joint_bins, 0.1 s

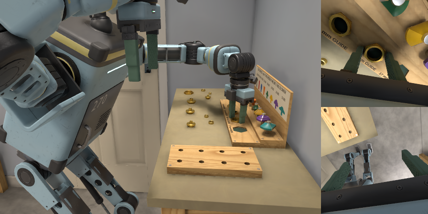R joints 152 59 -80 119 -54 113 -111, 349 -275 301, 1 -1 -100, 0 -100 1, 110. L joints 114 33 -87 90 86 -91 93, 556 174 29, -1 1 -100, 60 -80 -1, 48. Torso joints 387. Base. Camera 509 -751 396, -25 91 -33, 97 25 -4

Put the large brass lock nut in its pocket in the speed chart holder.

128 128 128 128 128 128 128 255 130 132 130 132 130 125 126 111 128 128 128 128
